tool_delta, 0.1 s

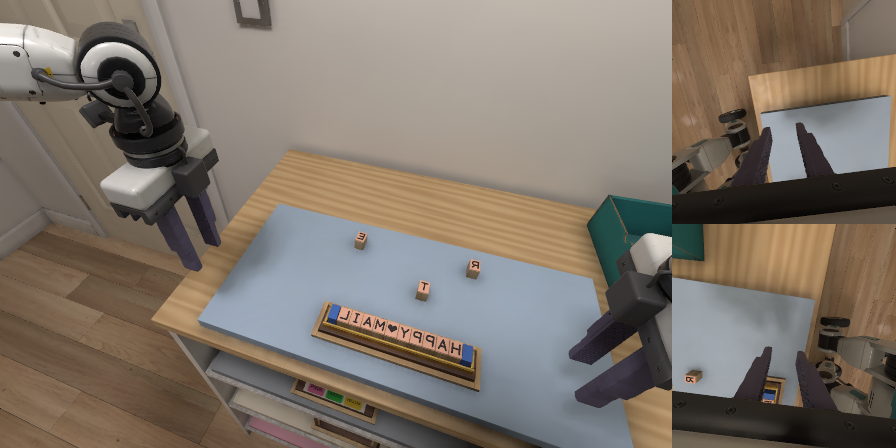R 287 386 145, 0 100 0, -32 0 -95, 38. L -197 371 317, 0 100 0, 32 0 95, 38. Base. Camera 511, 0 71 71, 100 0 0

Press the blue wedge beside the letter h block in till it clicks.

R537496487500501500500 L500500500500500500500 B500500500
